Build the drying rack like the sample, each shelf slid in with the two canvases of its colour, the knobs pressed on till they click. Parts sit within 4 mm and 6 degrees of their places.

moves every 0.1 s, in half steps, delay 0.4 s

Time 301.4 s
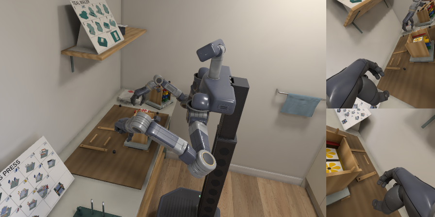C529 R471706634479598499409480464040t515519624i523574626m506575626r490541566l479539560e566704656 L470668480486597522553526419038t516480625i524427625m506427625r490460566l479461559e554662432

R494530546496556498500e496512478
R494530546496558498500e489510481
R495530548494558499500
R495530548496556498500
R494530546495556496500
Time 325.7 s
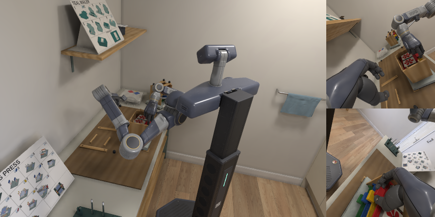C529 R498713585489599500481498402018t515531624i524558624m507569626r490542556l478542551e575688625 L445668543503597526490526404038t516480625i524427625m506427625r490460566l479461559e480662452

Rt500492500i500513502m500505500r500497503l501497503
Rt500495500i499513501m499501499r500499506l501498505
Ri498509501m499497499r500500504l500499503
Ri499501500r500500503l500500502
Rr500500502l500500502
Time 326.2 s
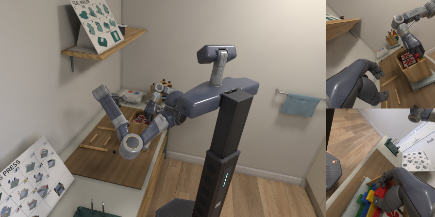C529 R498713585489599500481498402032t515523624i526566624m507575626r490541557l478541552e575688625 L445668543503597526490526404038t516480625i524427625m506427625r490460566l479461559e480662452

Ri500497500r500500502
Rr500500502l501500502
Rr500500502
Rr500500502l500500502
R502500499500508500500l500500502
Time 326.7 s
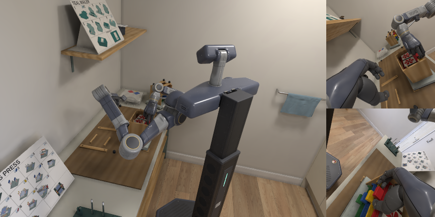C529 R497712585489599500481498402039t515520624i524574625m506573625r490540562l478539556e575688625 L445668543503597526490526404038t516480625i524427625m506427625r490460566l479461559e480662452

R500500497501522502500r500500501
R502500499501522504500t500504500i500495500m500495500
R502500499500512503500
Rt500504500i500495500m500495500
Rt500504500i500495500m500495500
Rt500504500i500495500m500495500
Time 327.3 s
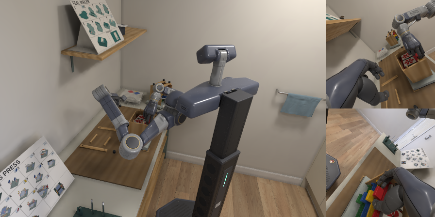C529 R497713585488599501473498404038t515520624i524573625m506573625r490540566l478539560e577689625 L445668543503597526490526404038t516480625i524427625m506427625r490460566l479461559e480662452

Rt500499500i499500500m500498500
Rt501514496i499494498m500495497r500500499l500500499
Rt503529490i498487495m499488494r500500497l501500497
Rt504534487i498484494m499486493
Rt503526491i498487496m499488495r500500497l501501497
